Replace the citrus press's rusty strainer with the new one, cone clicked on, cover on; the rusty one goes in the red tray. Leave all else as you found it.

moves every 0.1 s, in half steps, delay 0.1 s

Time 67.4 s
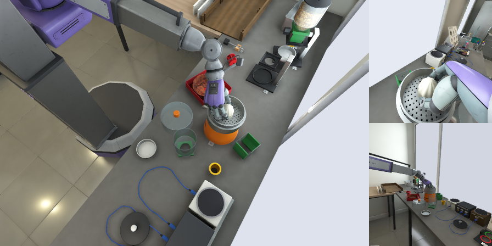C564 R536671346543589486469500405043t518516622i524574623m505574623r492529564l483531556e497622390

hold
R500496503t502531491i498484497m501483495l500500501
R500498503t501512498i499494500m500493499r500500499
Rt500499500i500501500m499500500r500500501l501500500
R500500503500500500500m499500500r500501500l501500500
Rt500499500m500501500r500500499
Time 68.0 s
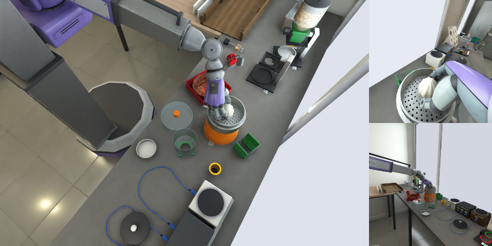C564 R536670346543589485468500405046t517514622i524576623m504576623r492529564l483530556e498622390

Ri500500499r500500499
Rt500498500i500502500m500502500
R499494502t500495499i500506500m501506499r500500503l500500502
R499476502t499495499i500509500m501510499r499501507l499500508
R499454502t498497500i500506500m501507500r499501506
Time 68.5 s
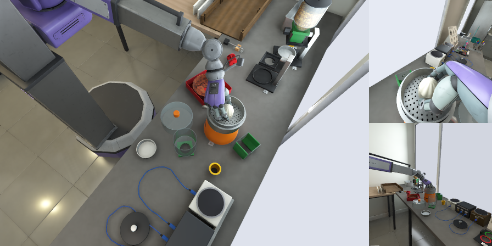C564 R536670346543589486468500405052t517512622i524579623m505579623r493529565l483530556e498622390

R496436502500502500500t498500500m501502500l499501510
R492428504500504500500r499502505
R472426513500510500500t499501500i500499500
R450428524500516500500r500501503l500502504
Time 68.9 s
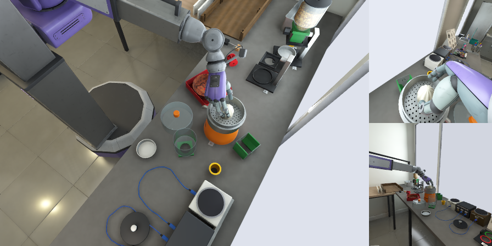C564 R536659346543589485467500406061t515510622i524585623m506585623r492530572l482531566e497612391

R429440536500520500500t500501500r500500502l501501502
R417460541500522500500r500500502l501501502
R409480545500522500500r500500502l501501502
R406498545500524500500
